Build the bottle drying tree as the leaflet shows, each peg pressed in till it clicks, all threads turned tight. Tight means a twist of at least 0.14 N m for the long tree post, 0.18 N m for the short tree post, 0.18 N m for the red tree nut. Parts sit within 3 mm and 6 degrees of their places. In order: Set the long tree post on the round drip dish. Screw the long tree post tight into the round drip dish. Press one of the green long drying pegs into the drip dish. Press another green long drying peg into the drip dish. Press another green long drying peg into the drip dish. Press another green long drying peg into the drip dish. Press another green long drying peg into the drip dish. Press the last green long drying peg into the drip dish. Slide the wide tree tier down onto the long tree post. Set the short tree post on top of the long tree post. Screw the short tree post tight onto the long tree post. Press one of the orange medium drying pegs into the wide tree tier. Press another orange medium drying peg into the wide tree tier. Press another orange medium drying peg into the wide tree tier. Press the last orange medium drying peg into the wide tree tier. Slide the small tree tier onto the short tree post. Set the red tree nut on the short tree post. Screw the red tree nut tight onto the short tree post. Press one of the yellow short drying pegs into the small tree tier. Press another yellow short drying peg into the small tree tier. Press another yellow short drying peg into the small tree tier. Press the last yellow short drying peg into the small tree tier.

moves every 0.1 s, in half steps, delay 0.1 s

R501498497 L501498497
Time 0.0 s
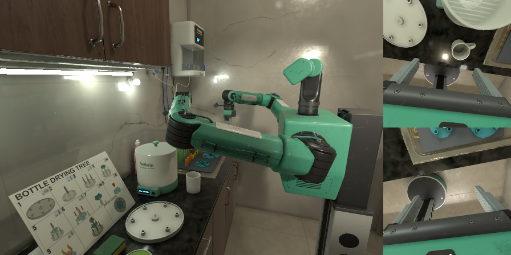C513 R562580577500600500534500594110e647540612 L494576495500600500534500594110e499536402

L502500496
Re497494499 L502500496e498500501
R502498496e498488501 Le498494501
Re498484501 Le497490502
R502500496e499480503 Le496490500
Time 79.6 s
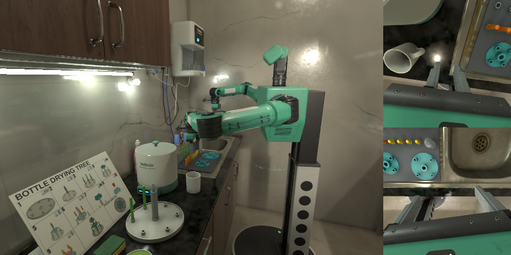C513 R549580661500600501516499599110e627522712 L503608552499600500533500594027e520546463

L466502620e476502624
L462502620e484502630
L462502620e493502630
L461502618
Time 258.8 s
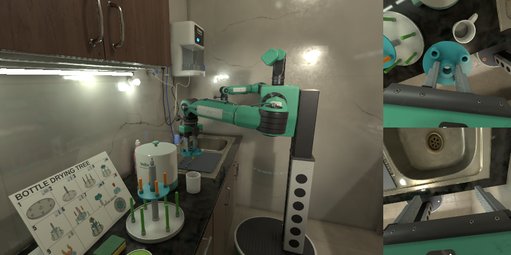C513 R577581722500600500535500594110e668524739 L499581482500600501582500558031e576535430

L439454401498512501500
L440454403500514500500
L444458410498514501500
L451464422498514501500
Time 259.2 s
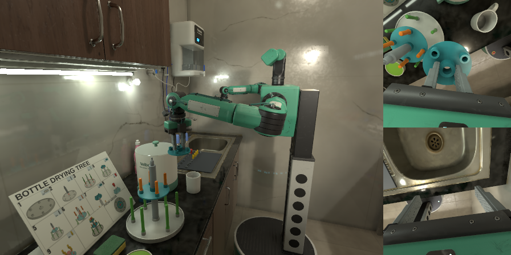C513 R577581722500600500535500594110e668524739 L485572461500600501587499549031e573536431

L465474444498514501500
L477482465498512501500
L490490483
L498494497498502501500
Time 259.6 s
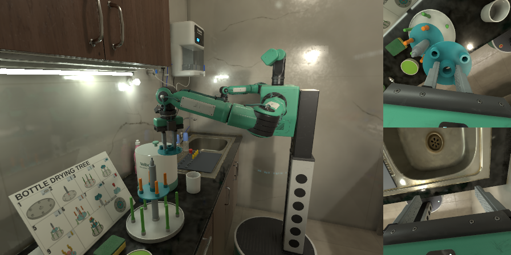C513 R577581722500600500535500594110e669524739 L480568452500600501591500542031e569537433

hold
hold
hold
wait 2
L504498502
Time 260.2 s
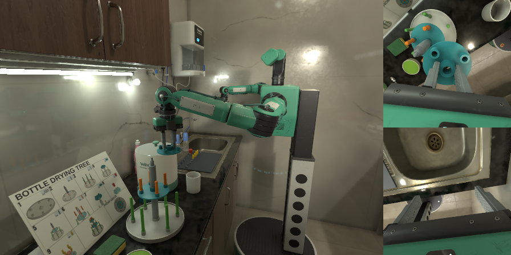C513 R577581722500600500535500594110e669524739 L479568452500600500591500542031e568537434

hold
hold
hold
L483498491e482498508
L461500481e460502519
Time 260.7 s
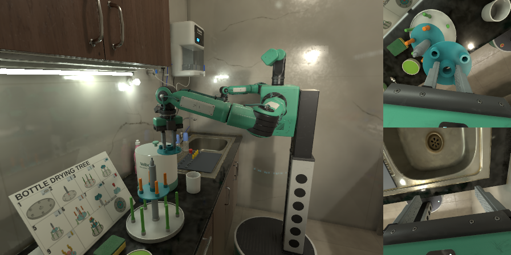C513 R577581722500600500535500594110e668524739 L479568452500600500591500542031e567537434

L441502475e444504531
L432502471
L443508474498498501500
L461518481
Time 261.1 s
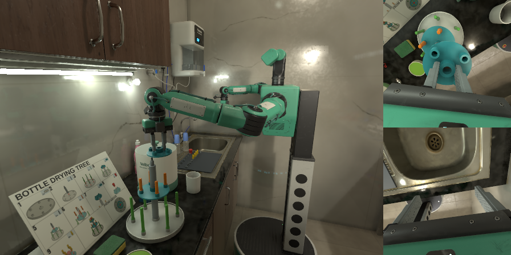C513 R577581722500600500535500594110e668524739 L466569446500600501591499542031e556538442

L482524490
L498524497
L504516500
hold
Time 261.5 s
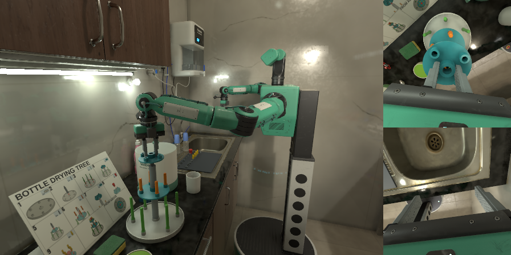C513 R577580722500600500535500594110e669525739 L462574444500600500590500543031e554539443

hold
hold
L503500501
L502504499
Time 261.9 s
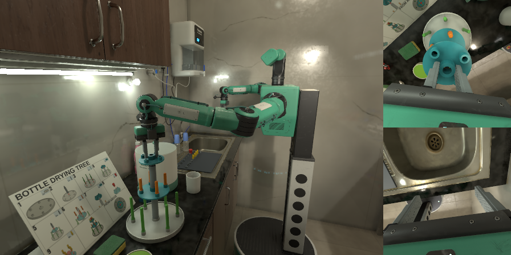C513 R577581722500600500535500594110e669525739 L462575445500600500590500543031e554539443

L502508499
L503508501
hold
L503500501
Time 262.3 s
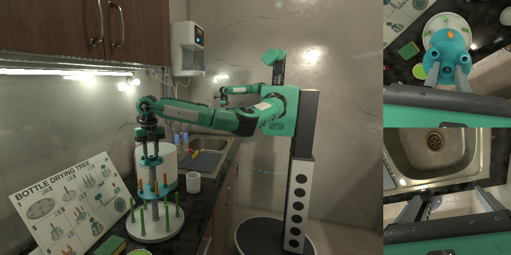C513 R577581722500600500535500594110e669525739 L462577445500600500590500543031e554539443

hold
hold
L503506501
L503514501
L503516501
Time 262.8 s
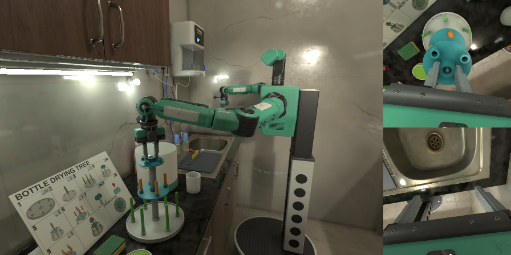C513 R577581722500600500535500594110e669525739 L462578445500600500590500543031e555540442

L503514501
L503508501
hold
hold
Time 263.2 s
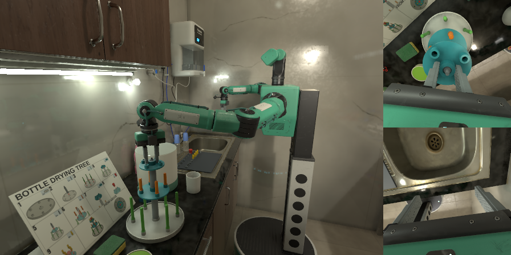C513 R577581722500600500535500594110e669525739 L462580445499600500590501543031e555540442

hold
L503500501500500500511
hold
hold
hold
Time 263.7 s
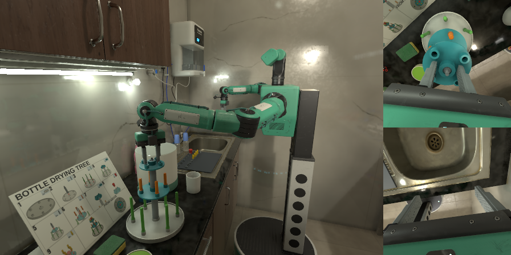C513 R577581722500600500535500594110e669525739 L462581445499600500590501543042e555540442

L503482501500498500500
L503456501500494500500
L506436510500492500500
L515430529500490500500
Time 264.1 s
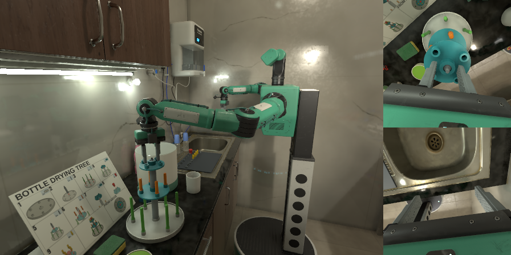C513 R577580722500600500535500594110e669525739 L462575445500600500589500545042e554539443

L527452558500490500506
L541492589500490500500
L551526609500490500500
L555538616502490499500
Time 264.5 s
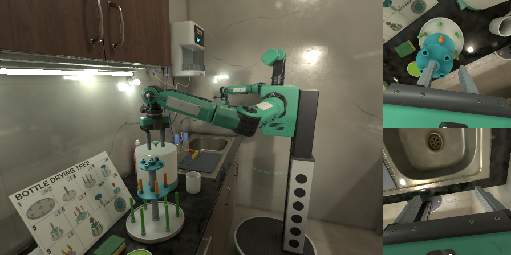C513 R577581722500600500535500594110e669525739 L468569459499600500586501552048e558539440

L554540619502490499500e511500491
L553542620502492499500e503500498
L554540619502492499500e494512506
L554542619502490499500e482518513
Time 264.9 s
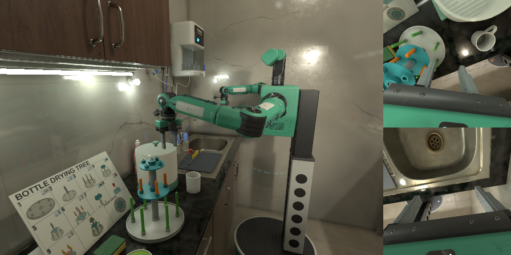C513 R577581722500600500535500594110e669524739 L479578485499600500582501558048e560540439

L552542618502490499500e477514516
L550542619502490499500
L548540620502492499500
L544542621
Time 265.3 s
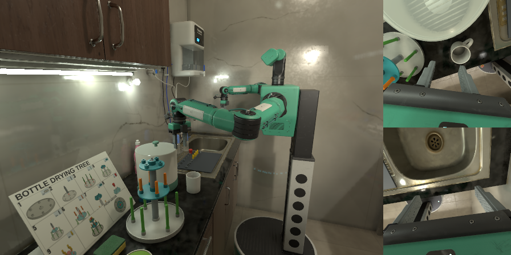C513 R577581722500600500535500594110e669524739 L490586510499600500577501564048e553544444

L540542623
L536540623
L531540623
L526540622501498502500e437536582
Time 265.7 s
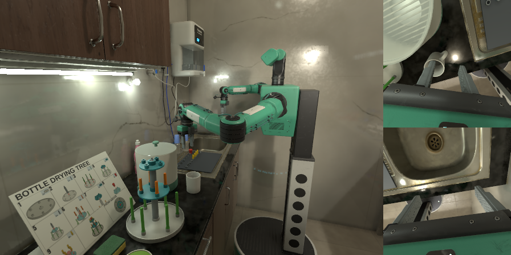C513 R577581722500600500535500594110e669524739 L498596537500600500577500564048e541552457

L521540622e437532591
L518540624e441536600
L512540626e447538606
L506538624e452534612
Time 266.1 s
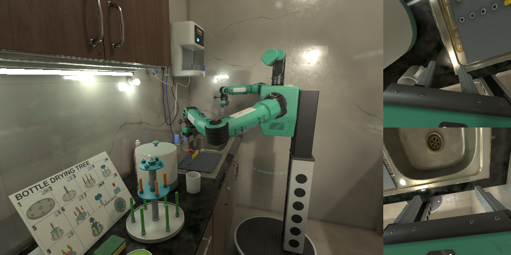C513 R577581722500600500535500594110e669524739 L502605564499600500576501565048e528559478

L503538623e460530617
L499538624
L496540623
L495540624
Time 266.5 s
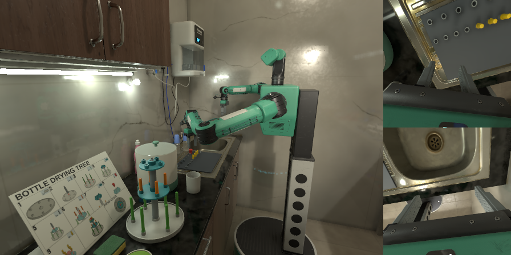C513 R577581722500600500535500594110e669524739 L503613592500600500576500565048e521566504

L493540625
L492538623
L494538622e506508627
L494540622
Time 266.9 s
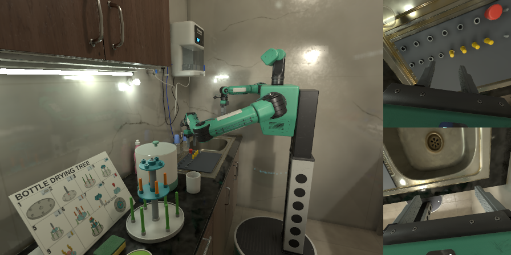C513 R577581722500600500535500594110e669524739 L501622620500600500576500565048e521569531

L492536616
L493532606
L493526586
L495518559
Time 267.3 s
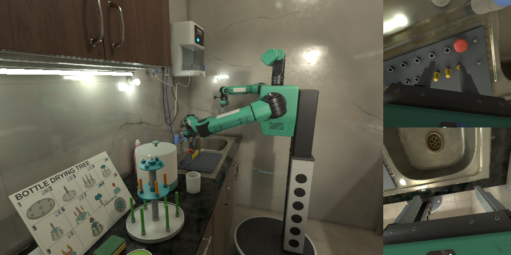C513 R577581723500600500535500594110e669525739 L500630645500600500576500565048e527570557

L496510533
hold
hold
hold
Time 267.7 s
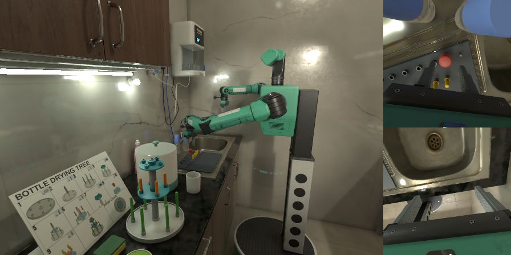C513 R577581722500600500535500594110e669524739 L500633652499600500576500565048e529570562

L501498497
L501506497
L501518497
L500532496
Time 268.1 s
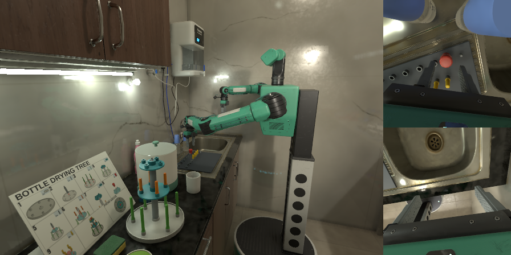C513 R577581722500600500535500594110e669525739 L499634651499600500576500565048e530571562

L500542493
L501542495e512512512
L501532497
L501518497
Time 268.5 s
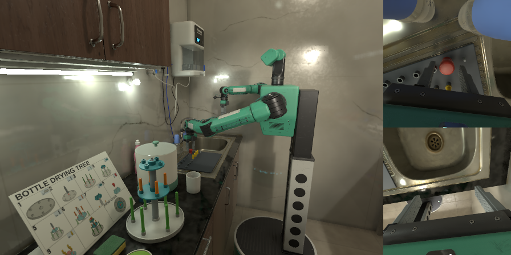C513 R577581722500600500535500594110e669524739 L499643651499600500576500565048e532574564

hold
hold
L502498496
hold
L502498496500500500460
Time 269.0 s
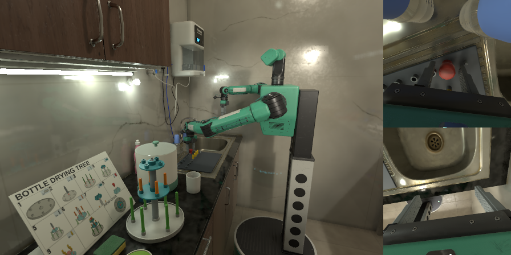C513 R577581722500600500535500594110e669524739 L499645651499600500576500565048e532574563

L502496496500500500460
L502498496500500500460
hold
hold
hold
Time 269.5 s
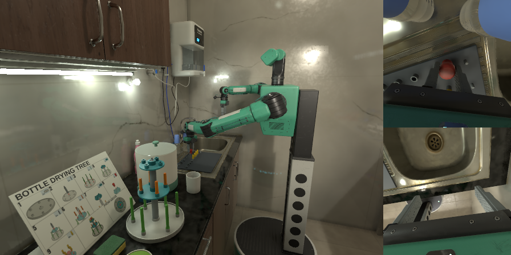C513 R577581722500600500535500594110e669524739 L499645651499600500576501565030e532575563

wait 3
L501496495
hold
hold
L502498496
hold
L501494497500498500500
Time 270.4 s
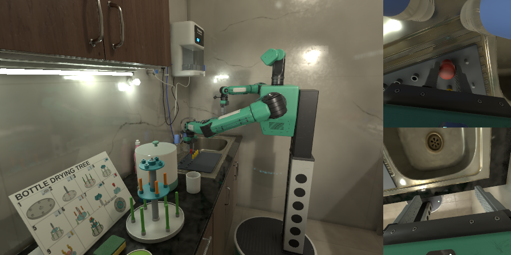C513 R577581722500600500535500594110e669524739 L499644650499600500576500565030e532575563

L501472497500482500500
L503446493500462500500
L504434475500454500500
L504436449500452500500
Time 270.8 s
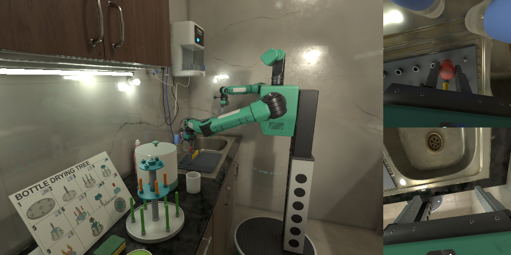C513 R577581723500600500535500594110e669524739 L499635648499600500559501581030e529572559

L507444414502452499500e467496408
L510452387502452499500e468502384
L511458373500452500500e478506376
L512460372499454498500e487506380
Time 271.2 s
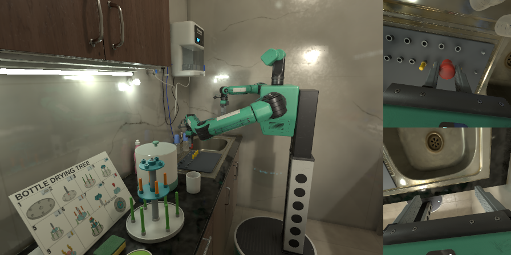C513 R577581722500600500535500594110e669524739 L501625627498600501527499596030e522573535

L512458372499454498500e495502382
L512458375499452498500e503500387
L512458375499452498500e510496387
L511460373499452498500e514490387
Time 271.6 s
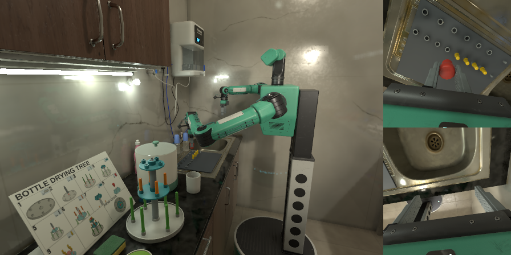C513 R577581722500600500535500594110e669524739 L503616600499600501491499600030e523573508

L510458371499452498500
L508458372499452498500
L504458374499452498500
L502458373499454498500
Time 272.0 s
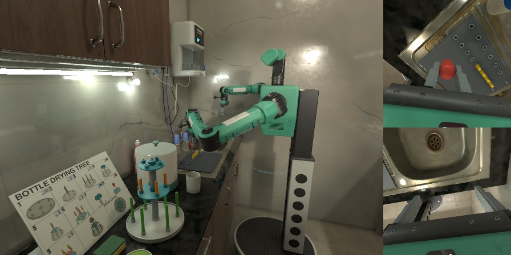C513 R577581722500600500535500594110e669525739 L504607573499600500457499590030e528569484

L497458374500454500500
L493458374500452500500
L487458375500452500500e552454407
L483458377499452498500e555452412
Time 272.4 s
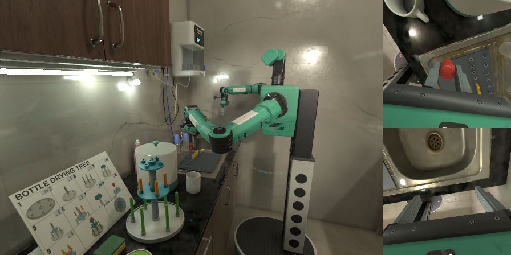C513 R577581722500600500535500594110e669525739 L502598546499600501428499569030e539561462

L481456378499454498500
L477456379500454500500
L471458380500452500500
L466458380500452500500
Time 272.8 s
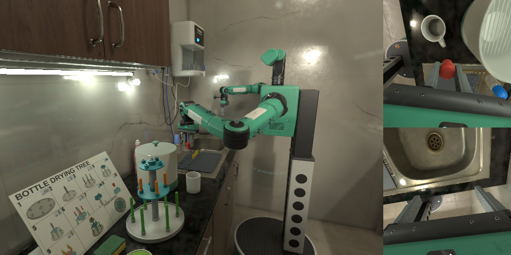C513 R577581722500600500535500594110e669524739 L496589520500600501408499539030e552552446

L463458382500454500500
L461456384498454501500
L458456386498452501500
L456456387500452500500
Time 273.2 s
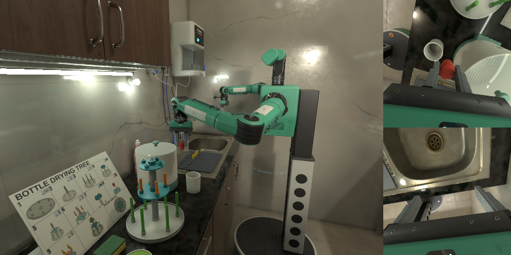C513 R577581722500600500535500594110e669524739 L487579494499600501400499504030e560545439

L456458387500454500500
L455458385498454501500
L453458386498452501500
L454458388498452501500
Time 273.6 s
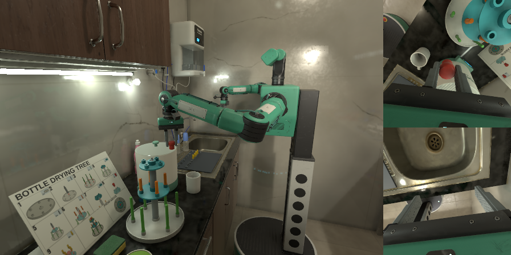C513 R577581722500600500535500594110e669524739 L477571469500600501405500469030e561543438

L455458389498454501500e472490516
L457460393498454501500
L462464409498452501500
L472476429497452499500
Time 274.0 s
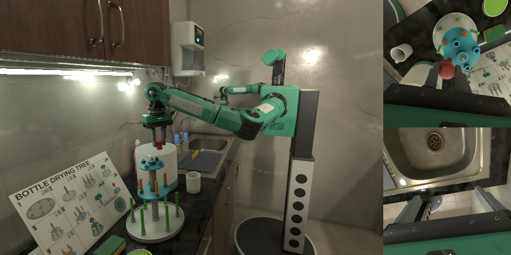C513 R577581722500600500535500594110e669525739 L468563447500600502422501438030e555541442

L484506461496454500500
L496532489497456502500
L501528502498472501500
hold
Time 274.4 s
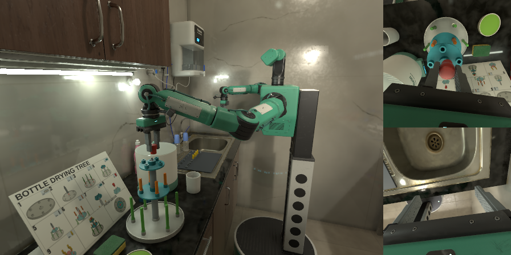C513 R577581722500600500535500594110e669525739 L465567441500600500444500417030e554542443

hold
L502498503
L502500503
L496504509
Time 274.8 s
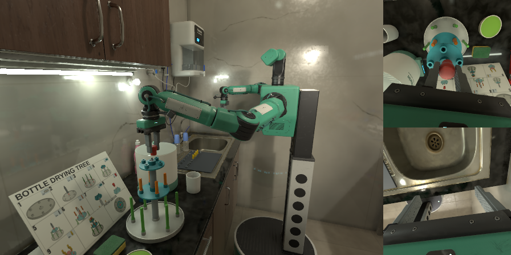C513 R577581722500600500535500594110e669525739 L465567442500600500444500417030e554542443

L490510515
L489512516
L489512513
L495512508
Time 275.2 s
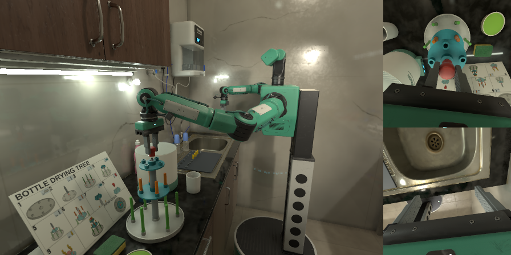C513 R577581722500600500535500594110e669525739 L462570445500600500444500417030e552543445

L501512502
L504512500
L504514500
L502516499
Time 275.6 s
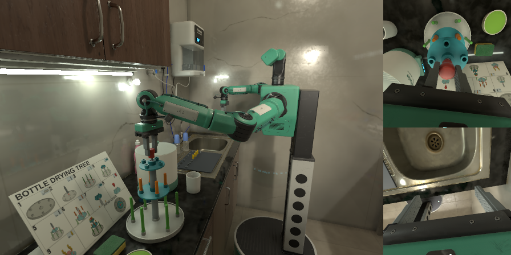C513 R577581722500600500535500594110e669525739 L462571445498600500444499417030e552544445

L502516499
hold
hold
L502502499
L503488498
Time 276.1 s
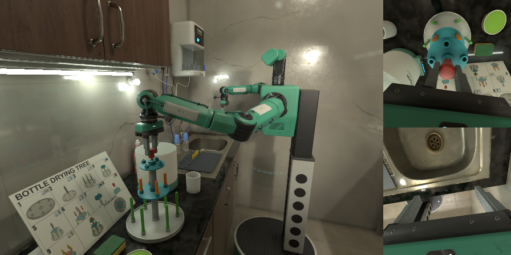C513 R577581722500600500535500594110e668525739 L462571445499600500444499417030e552544445

L510472494
L518464492
L522476489
L522494489
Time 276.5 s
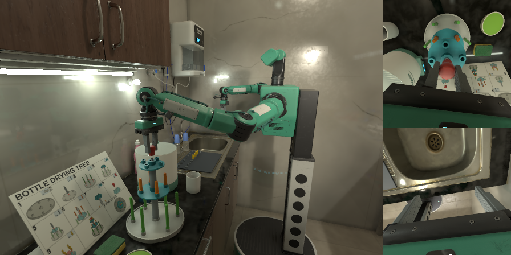C513 R577581722500600500535500594110e669525739 L464566444499600501444500417030e553542444

L515502494
hold
hold
hold
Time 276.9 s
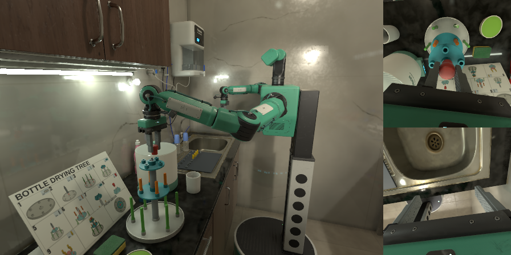C513 R577580722500600500535500594110e669525739 L466567442500600501444500417030e555542443

hold
hold
L505498501
hold
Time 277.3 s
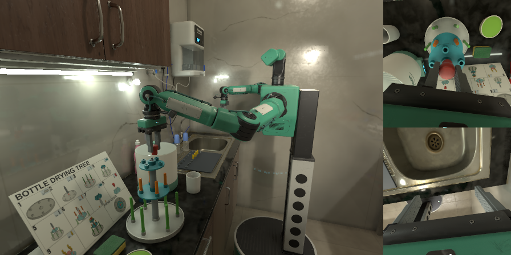C513 R577580722500600500535500594110e669525739 L466567443500600500444500417030e555542442

hold
hold
L494504506
L487510510
L486514511
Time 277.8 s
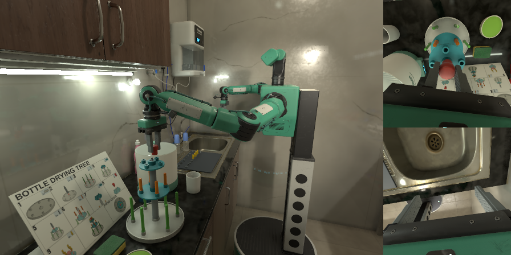C513 R577580722500600500535500594110e669525739 L465567443500600501444500417030e553543444

L486514508
L493514504
L501514502
L504512500
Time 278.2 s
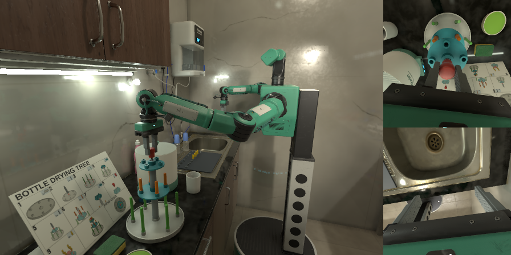C513 R577581722500600500535500594110e669525739 L462571445500600500444500417030e552544445

L503510501
L501506502
hold
hold
